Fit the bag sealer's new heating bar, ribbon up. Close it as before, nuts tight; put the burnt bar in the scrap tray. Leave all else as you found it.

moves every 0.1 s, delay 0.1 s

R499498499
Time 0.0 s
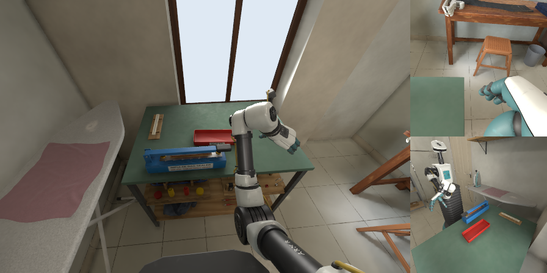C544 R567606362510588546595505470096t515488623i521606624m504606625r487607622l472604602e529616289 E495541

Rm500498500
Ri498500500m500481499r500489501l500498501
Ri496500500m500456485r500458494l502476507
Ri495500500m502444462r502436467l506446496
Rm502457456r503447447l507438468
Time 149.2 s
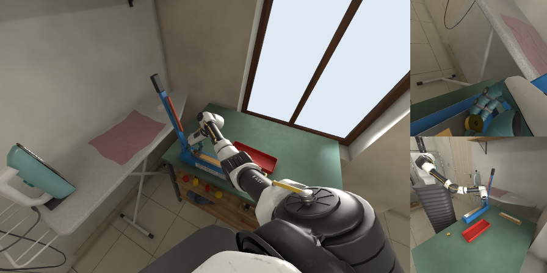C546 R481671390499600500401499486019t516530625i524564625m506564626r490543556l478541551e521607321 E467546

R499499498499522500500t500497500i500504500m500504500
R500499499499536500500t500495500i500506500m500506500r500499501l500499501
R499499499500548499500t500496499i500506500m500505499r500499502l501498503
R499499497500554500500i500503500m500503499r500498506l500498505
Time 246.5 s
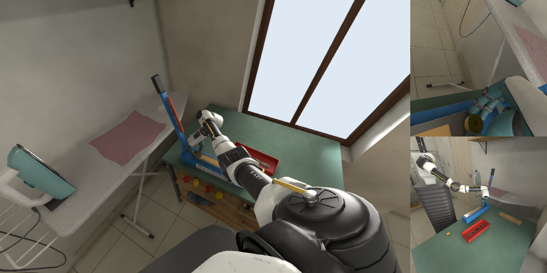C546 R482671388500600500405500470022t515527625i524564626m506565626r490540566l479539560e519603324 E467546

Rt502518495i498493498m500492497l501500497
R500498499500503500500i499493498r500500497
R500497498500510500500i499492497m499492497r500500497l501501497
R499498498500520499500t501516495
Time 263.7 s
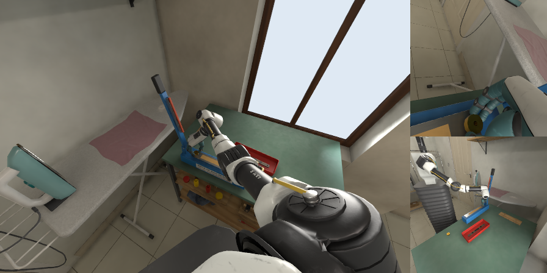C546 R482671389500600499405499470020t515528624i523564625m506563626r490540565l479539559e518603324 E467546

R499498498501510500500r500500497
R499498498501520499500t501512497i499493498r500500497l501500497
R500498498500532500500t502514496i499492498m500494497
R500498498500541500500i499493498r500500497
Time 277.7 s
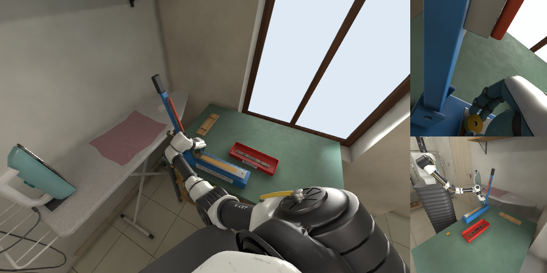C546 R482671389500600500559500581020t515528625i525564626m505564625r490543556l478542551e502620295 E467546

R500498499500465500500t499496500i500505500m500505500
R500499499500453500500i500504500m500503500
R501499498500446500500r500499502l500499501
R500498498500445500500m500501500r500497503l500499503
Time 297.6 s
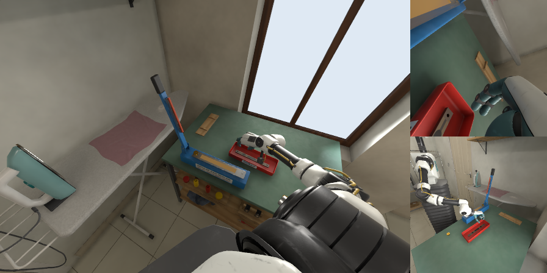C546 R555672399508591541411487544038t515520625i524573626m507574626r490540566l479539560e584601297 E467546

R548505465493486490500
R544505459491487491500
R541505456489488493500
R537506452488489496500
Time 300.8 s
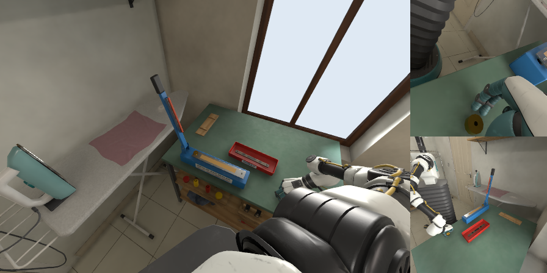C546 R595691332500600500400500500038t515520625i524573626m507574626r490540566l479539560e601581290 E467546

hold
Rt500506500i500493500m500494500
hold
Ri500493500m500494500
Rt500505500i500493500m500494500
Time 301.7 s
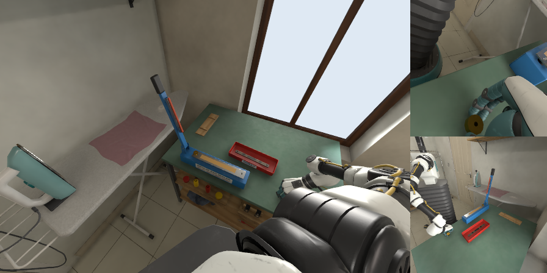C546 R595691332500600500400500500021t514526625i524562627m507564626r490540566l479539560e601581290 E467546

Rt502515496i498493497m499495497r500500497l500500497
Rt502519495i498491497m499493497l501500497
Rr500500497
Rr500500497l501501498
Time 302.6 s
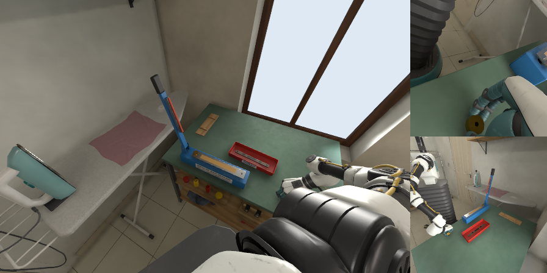C546 R595691332500600500400500500019t514528624i524561626m506563625r490540559l479540554e601581290 E467546

R498482502500497499500
R495471509500492500500
R489463517500486500500r499501499l500501499
R481460527500480500500
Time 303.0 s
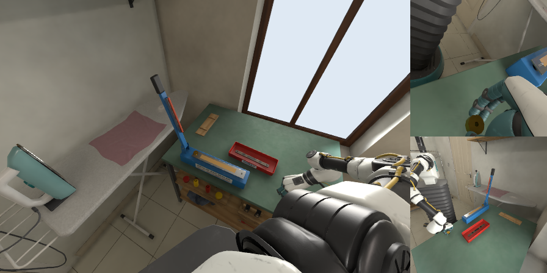C546 R594684334500600500400500493019t514528624i524561626m506563625r490541557l479540552e602574293 E467546

R475461533500476500500
R468464536500475500500m500493498r500501499l500501499
R463467534500475500500
R458472530500476500500
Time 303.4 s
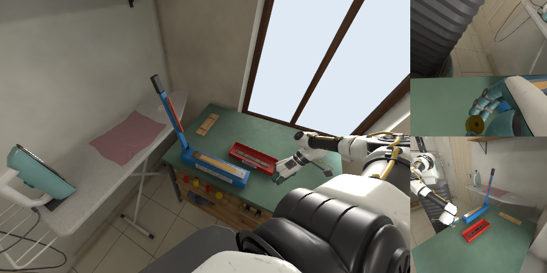C546 R585671346500600500407500463019t514528624i523561626m506563625r490542556l478542551e599566302 E467546

R454475527500478500500
R449478522500480500500
R446481517500482499500
R443487511500484499500
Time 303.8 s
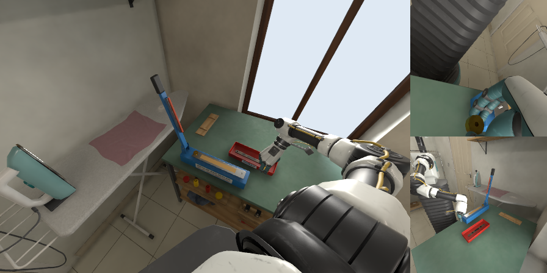C546 R567662356500600500421500438019t514528624i523561626m506563625r490542556l478542551e595578304 E467546

R443493505501487500500
R447503499501489500500
R456511495500492500500
R471517494500495500500
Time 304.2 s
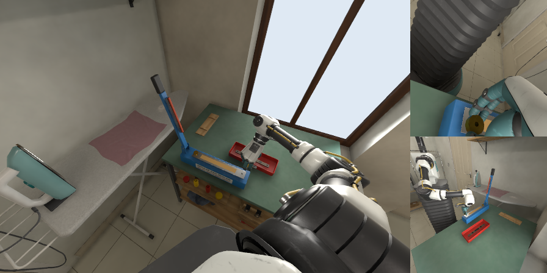C546 R547661358500600501433501426019t514528624i523561626m506563625r490542556l478542551e585594305 E467546

R486517496500497500500
R496511497
hold
R500499499
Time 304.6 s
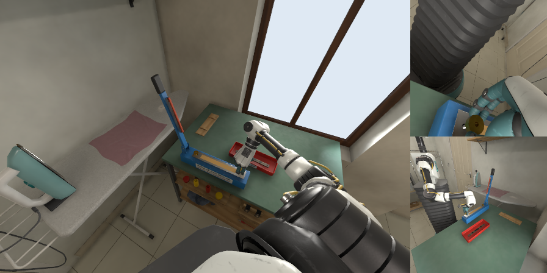C546 R542667357500600500436500423019t514528624i523561626m506563625r490542556l478542551e576604304 E467546

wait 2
Rt501516495i499491497r500501500
hold
R500499499
hold
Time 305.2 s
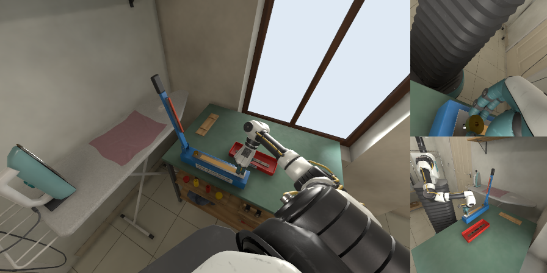C546 R542667357500600500436500423019t514528624i524561626m506563625r490543556l478542551e576604304 E467546

hold
hold
R500499499
R500501498
R500503498500501500500
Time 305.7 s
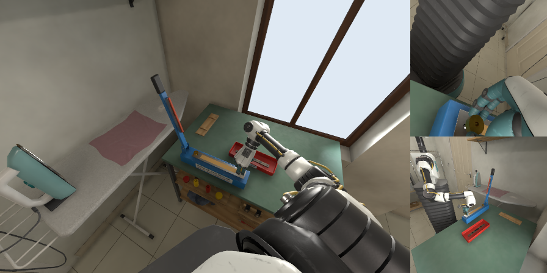C546 R542668357500600500436500423019t514528624i524561626m506563625r490543556l478542551e576604304 E467546

R499504498
R499504499
R499503499
R499498499
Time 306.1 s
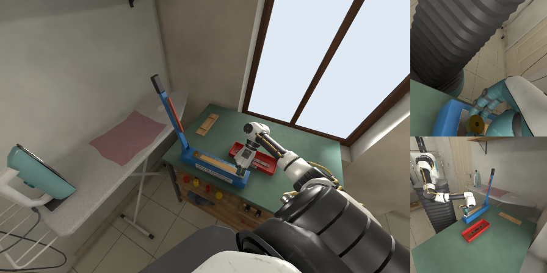C546 R542669357500600500435500424019t514528624i524561626m506563625r490543556l478542551e576605303 E467546

hold
hold
hold
hold
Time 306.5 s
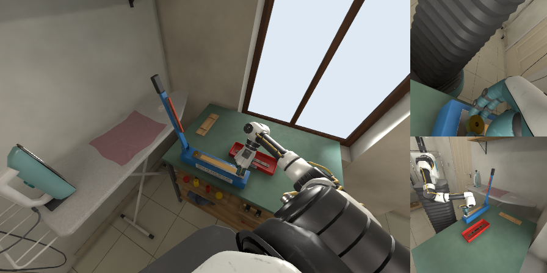C546 R542669356500600500435500424019t514528624i524561626m506563625r490543556l478542551e576604303 E467546

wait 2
R499497500
hold
R499497499499499500500t503517496
hold
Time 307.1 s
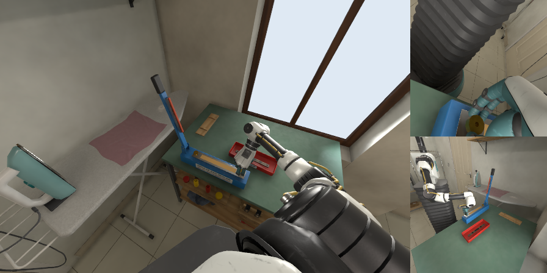C546 R542669357500600500435500424019t514528624i524561626m506563625r490543556l478542551e576604303 E467546

R499500499
R499501499
R499503499
R500503499
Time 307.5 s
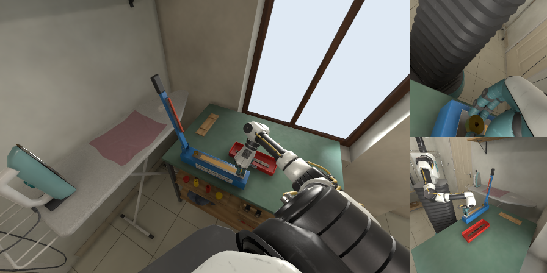C546 R542669356500600499436499423019t514528624i524561626m506563625r490543556l478542551e575605303 E467546

R500503500
R499502500
R499501499
hold
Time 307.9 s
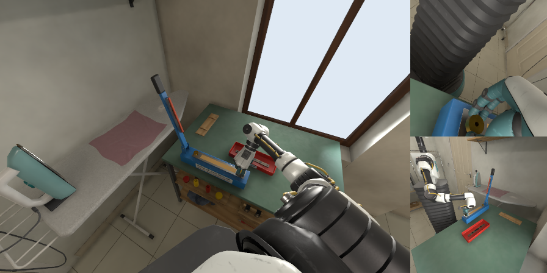C546 R542671356500600499436499423019t514528624i524561626m506564626r490543556l478542551e574606303 E467546

hold
R500500499t503517495i498490497m500492496
R500500499500502500500
R499500499500509500500
R500500499500519500500
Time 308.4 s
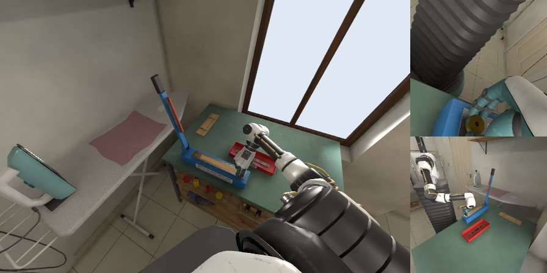C546 R542671356500600499435499424018t514528624i524561626m506563625r490543556l478542551e574606303 E467546

R500500499500533500500
R500500499500544500500
R500500499500549500500
R500500500500550500500
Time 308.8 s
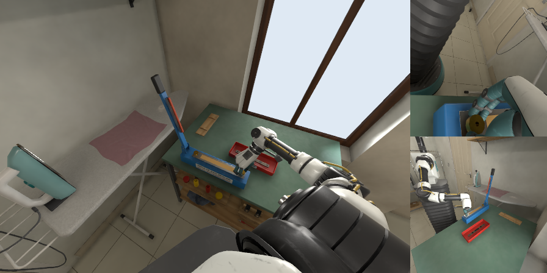C546 R542671356500600499409500459018t514528624i524561626m506564625r490543556l478542551e585598300 E467546

R500500500501548500500
R501500500501544500500
R501500500501539500500
R501500500500533500500
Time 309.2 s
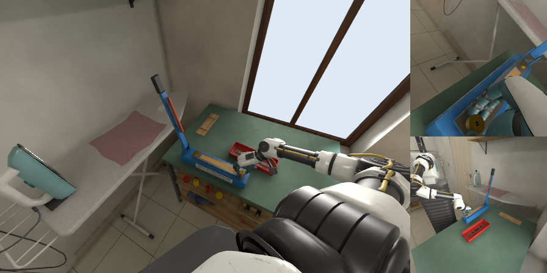C546 R542671357500600500402500518018t514529624i524561626m506564625r490543556l478542551e598581297 E467546

R501500499500528500500
R500500499500524500500
R500500499500523500500
R500500499500524500500
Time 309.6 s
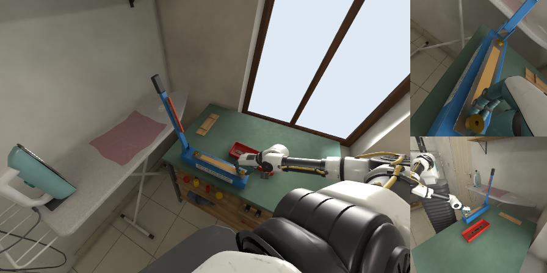C546 R542671357500600500414500551018t515529624i524562626m506564625r490543556l478542551e602574295 E467546

R500500499501526500500
R500500499501528500500
R500500499500533499500
R500500499500542499500
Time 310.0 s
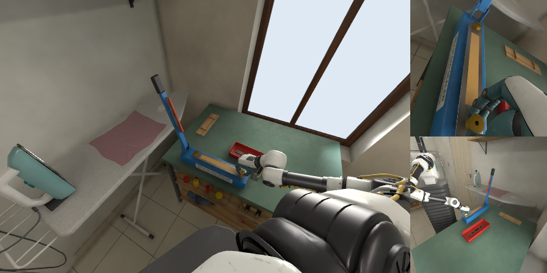C546 R542671357499600500436499576018t515529624i524562626m506564625r490543556l478542551e602583285 E467546

R500500499500550499500
R501500499501554500500
R501500499500555500500
R500500499500555499500
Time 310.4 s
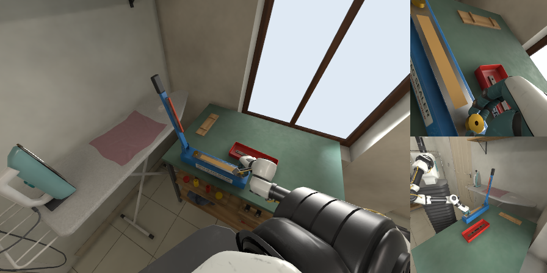C546 R542671357499600501493499600019t515529624i524562626m506564625r490543556l478542551e594601271 E467546

R500500499499554499500
R500500499499555499500
R500500499499550499500
R500500498500545499500
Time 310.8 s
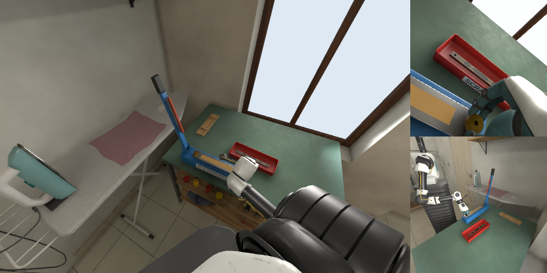C546 R543671357499600501560500580019t516529624i524562626m506564625r490543556l478542551e571622265 E467546

R500499498500534499500
R500499498500519499500
hold
hold
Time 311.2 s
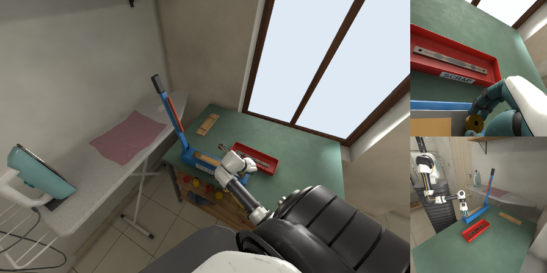C546 R543671357500600501586499552019t516529624i524562626m506564625r490543556l478542551e556628270 E467546

R500499499499498500500t500513496i498491497m500494498
R499498500499494500500t500505499i499496499m500498499
R499498500500486500500t500499500i500501500m500501500
R499498500500476500500t500497500i500503500m500503500
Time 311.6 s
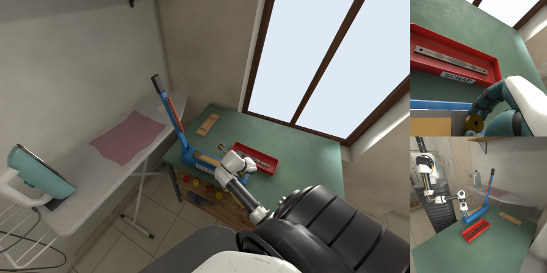C546 R542671357500600500584500555020t516528624i524562626m507564625r490543556l478542551e556628270 E467546

R500498500500461500500t500495500i500505500m500505500
R500498500500449500500t499495500i499509499m500506500r500500503l500499501
R500498500500440500500i499506499m500503500r500499504l501498505
R499498500500438501500t499500500i500503499r500496505l500498504
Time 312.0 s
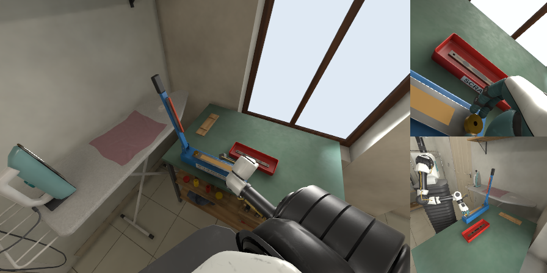C546 R543671357501600500545499589031t516523624i524569626m507570625r490543557l478542551e570623266 E467546

R498498500500438501500r500498505l501498506
R497498499500440501500i500499500r500500504
R496498500500446501500r500501503l501499504
R497498500500453501500r500500502
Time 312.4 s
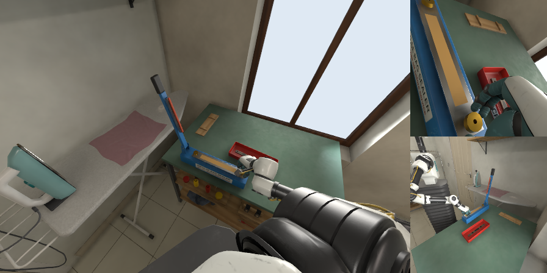C546 R542671357501600500468500595031t515523624i524570625m507570625r490541563l479539558e595599273 E467546

R497498501500460501500r500500502
R498497501500467501500
R499497501500472501500r500500501
R500498500500476500500
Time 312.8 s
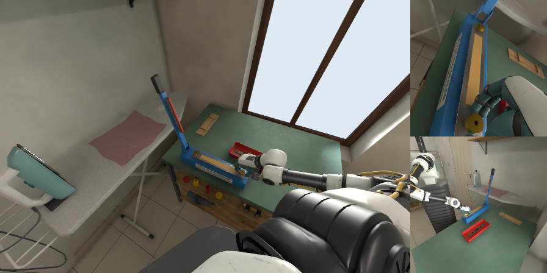C546 R542671357500600500426500567031t515524624i524570625m507570625r490541566l479539559e602581286 E467546

R500499499500477500500
R499499499500477499500
R498498499500476500500
R497498499500475500500
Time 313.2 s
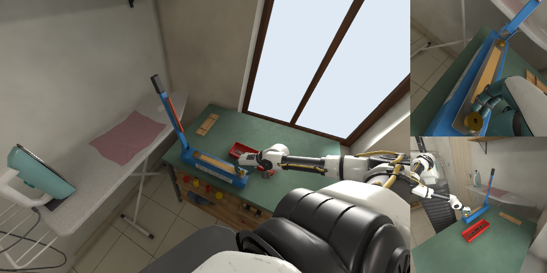C546 R542671357500600500409500542031t515524624i524570625m507570625r490541566l479539559e601574295 E467546

R497497499499470500500
R498498498499463500500
R498498499500457500500
R498499499500453501500
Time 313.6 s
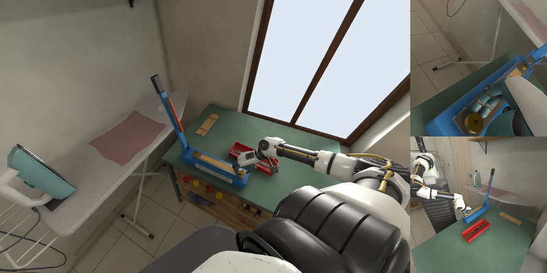C546 R542671357500600500400500502031t515524624i524570625m507570625r490541566l479539559e597581297 E467546

R498499499500451500500
R499499499499452499500
R499499499500454499500
R500498499500463499500
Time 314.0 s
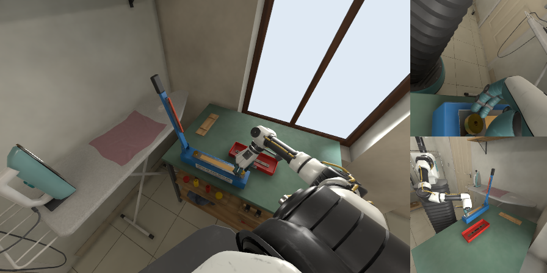C546 R542671357499600500418499442031t515524624i524570625m507570625r490541566l479539559e584599300 E467546

R500498499500479499500
hold
hold
R501499499500500499500
